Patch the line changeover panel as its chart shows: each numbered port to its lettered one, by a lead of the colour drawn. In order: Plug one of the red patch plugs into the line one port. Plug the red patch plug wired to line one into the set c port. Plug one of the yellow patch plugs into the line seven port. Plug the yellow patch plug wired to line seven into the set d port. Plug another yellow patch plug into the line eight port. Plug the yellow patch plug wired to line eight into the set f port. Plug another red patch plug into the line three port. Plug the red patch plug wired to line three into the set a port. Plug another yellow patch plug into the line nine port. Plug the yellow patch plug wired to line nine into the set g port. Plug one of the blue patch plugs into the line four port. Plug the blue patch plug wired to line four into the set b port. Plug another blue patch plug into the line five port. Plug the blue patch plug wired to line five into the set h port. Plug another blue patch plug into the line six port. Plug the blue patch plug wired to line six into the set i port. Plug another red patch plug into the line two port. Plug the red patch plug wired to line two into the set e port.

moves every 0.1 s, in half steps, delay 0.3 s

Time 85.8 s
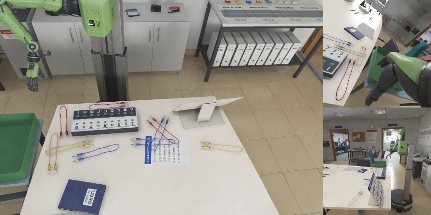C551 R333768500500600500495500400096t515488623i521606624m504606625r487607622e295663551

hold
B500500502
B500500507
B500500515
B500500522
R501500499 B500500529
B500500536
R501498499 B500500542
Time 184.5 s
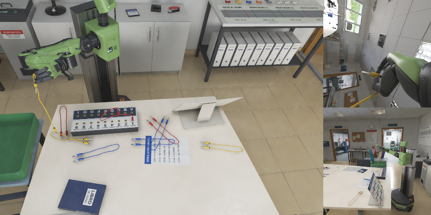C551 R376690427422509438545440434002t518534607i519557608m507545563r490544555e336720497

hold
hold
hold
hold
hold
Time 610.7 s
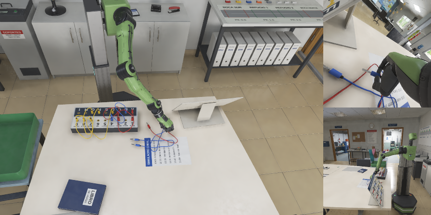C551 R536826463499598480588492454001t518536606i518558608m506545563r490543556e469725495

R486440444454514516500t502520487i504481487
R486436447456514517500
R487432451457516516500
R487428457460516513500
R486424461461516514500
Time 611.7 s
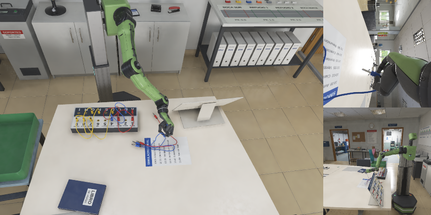C551 R528792431462549422579473445000t518536606i519558608m506545563r490543556e477719494

R495412486470520506500
R496412487472520505500
R498412489473522503500
R500410492476522501500
R503410494476520498500
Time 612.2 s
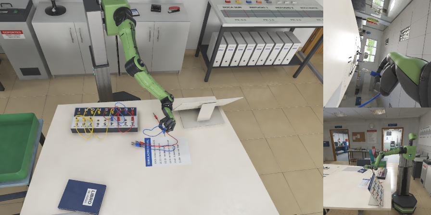C551 R525768425444522420570461440000t518536606i519558608m506545563r490543556e482716494

R506410495477518496500
R507408493480516494500
R509408495480516491500
R510410496482514490500
R513410496483510488500
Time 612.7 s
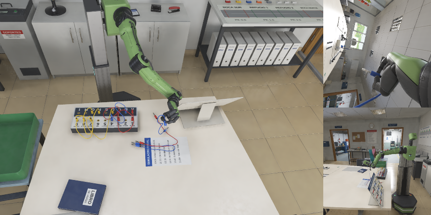C551 R525743423429505429558447438000t518536606i519558608m506545563r490543556e488710495

R514410495485508487500
R514410495488506487500
R513412496489506486500
R510418496489504486500
R507428496491502487500
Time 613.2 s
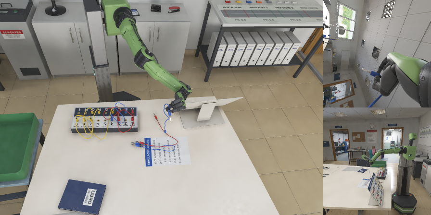C551 R528718422422503438544432441000t518536606i519558608m506545563r490543556e494702497

R506438497493500490500
R503446497495500491500
R501458499495500491500
R500468500495500494500
R500482500
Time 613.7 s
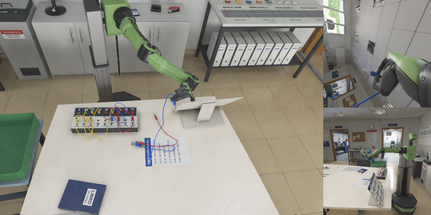C551 R531697420420508440533422446000t518536606i519558608m506545563r490543556e498694499

hold
hold
hold
hold
hold
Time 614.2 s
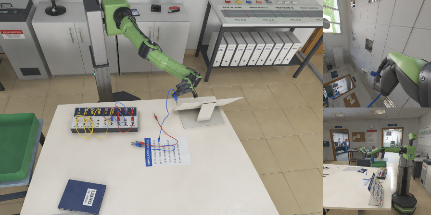C551 R531690420420509440529419449000t518536606i519558608m506545563r490543556e499691499

hold
hold
hold
hold
hold
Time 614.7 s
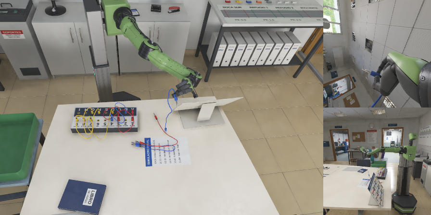C551 R531690420420509440529419449000t518536606i519558608m506545563r490543556e499691499

hold
hold
hold
hold
hold
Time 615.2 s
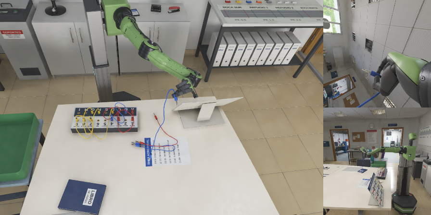C551 R531690420420509440529419449000t518536606i519558608m506545563r490543556e499691499

hold
hold
hold
hold
hold
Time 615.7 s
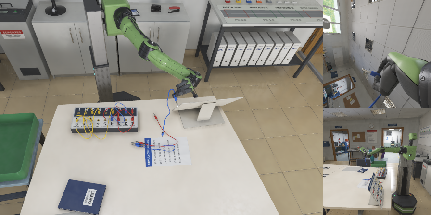C551 R531690420420509440529419449000t518536606i519558608m506545563r490543556e499691499

hold
hold
hold
hold
hold
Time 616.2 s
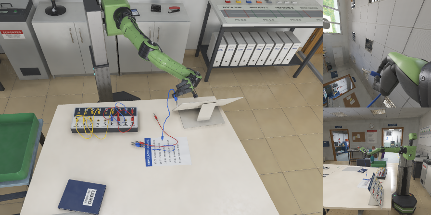C551 R531690420420509440529419449000t518536606i519558608m506545563r490543556e499691499

hold
hold
hold
hold
hold
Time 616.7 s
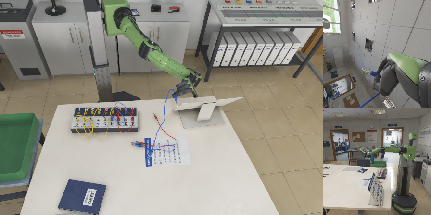C551 R531690420420509440529419449000t518536606i519558608m506545563r490543556e499691499

hold
hold
hold
hold
hold
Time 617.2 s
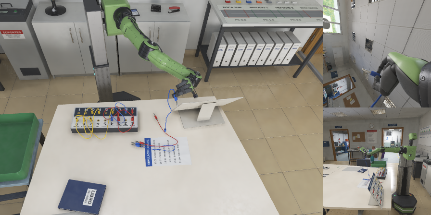C551 R531690420420509440529419449000t518536606i519558608m506545563r490543556e499691499

hold
hold
hold
hold
hold
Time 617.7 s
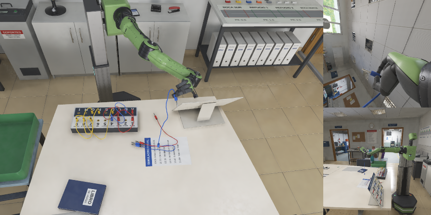C551 R531690420420509440529419449000t518536606i519558608m506545563r490543556e499691499

hold
hold
hold
hold
hold
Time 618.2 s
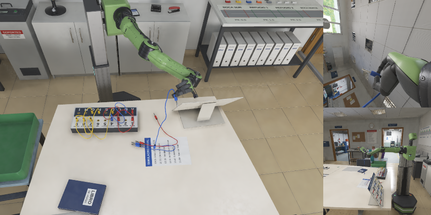C551 R531690420420509440529419449000t518536606i519558608m506545563r490543556e499691499

hold
hold
hold
hold
hold
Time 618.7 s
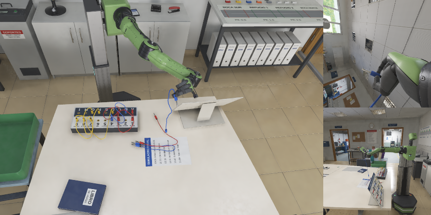C551 R531690420420509440529419449000t518536606i519558608m506545563r490543556e499691499

hold
Rt501519487i504481486
hold
hold
hold
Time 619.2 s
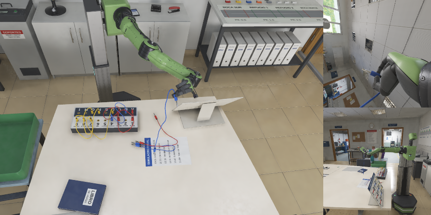C551 R531690420420509440529419449000t518536606i519558608m506545563r490543556e499691499

hold
hold
hold
hold
hold
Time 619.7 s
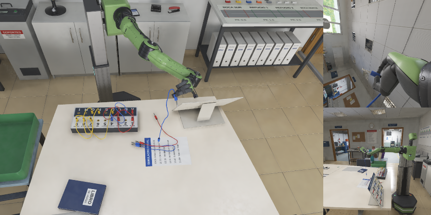C551 R531690420420509440529419449000t518536606i518558608m506545563r490543556e499691499

hold
hold
hold
hold
hold
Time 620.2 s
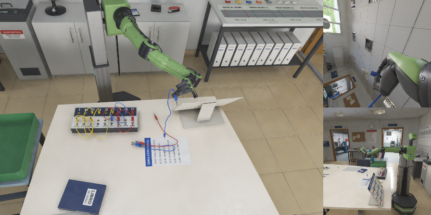C551 R531690420420509440529419449000t518536606i518558608m506545563r490543556e499691499

hold
hold
hold
hold
hold
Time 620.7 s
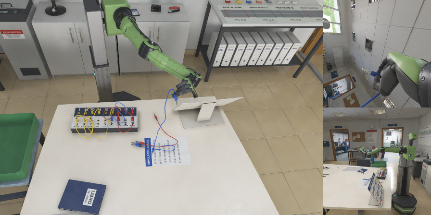C551 R531690420420509440529419449000t518536606i518558608m506545563r490543556e499691499

hold
hold
hold
hold
hold
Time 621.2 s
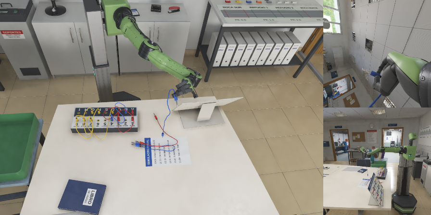C551 R531690420420509440529419449000t518536606i518558608m506545563r490543556e499691499

hold
hold
hold
hold
hold
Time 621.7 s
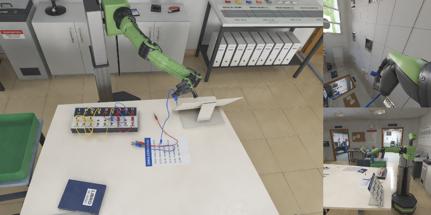C551 R531690420420509440529419449000t518536606i518558608m506545563r490543556e499691499

hold
hold
hold
hold
hold
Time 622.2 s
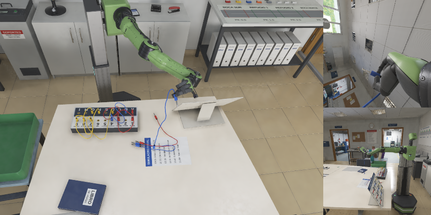C551 R531690420420509440529419449000t518536606i518558608m506545563r490543556e499691499

hold
hold
hold
hold
hold
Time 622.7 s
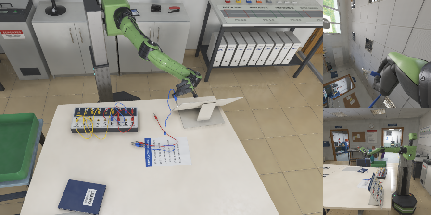C551 R531690420420509440529419449000t518536606i518558608m506545563r490543556e499691499

hold
hold
hold
Rt500519488i504480486
hold
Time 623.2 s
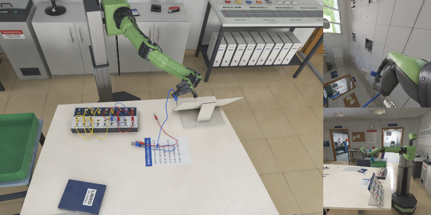C551 R531690420420509440529419449000t518536606i518558608m506545563r490543556e499691499

hold
hold
hold
hold
hold
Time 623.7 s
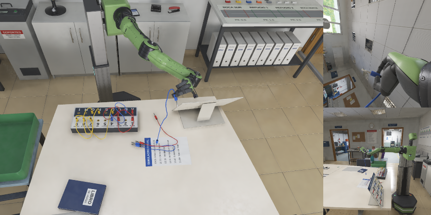C551 R531690420420509440529419449000t517536606i519558608m506545563r490543556e499691499

hold
hold
hold
hold
hold
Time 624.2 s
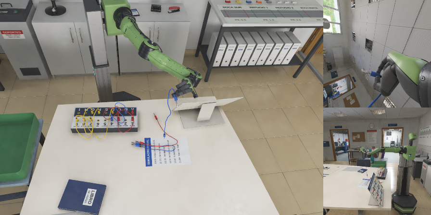C551 R531690420420509440529419449000t516536606i519558608m506545563r490543556e499691499

hold
hold
hold
hold
hold
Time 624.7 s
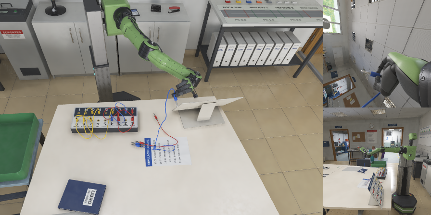C551 R531690420420509440529419449000t516537605i519558608m506545563r490543556e499691499

hold
hold
hold
hold
hold
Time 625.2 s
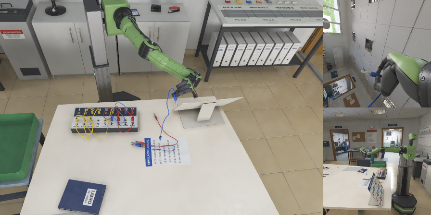C551 R531690420420509440529419449000t515537605i519558608m506545563r490543556e499691499

hold
hold
hold
hold
hold
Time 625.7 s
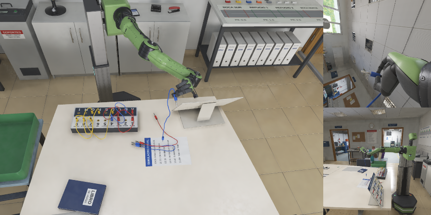C551 R531690420420509440529419449000t515537605i519558608m506545563r490543556e499691499

Rt504518488
hold
hold
hold
hold
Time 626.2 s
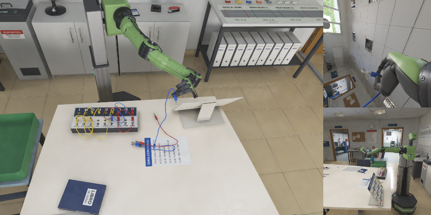C551 R531690420420509440529419449000t516536605i519558608m506545563r490543556e499691499

hold
hold
hold
hold
hold
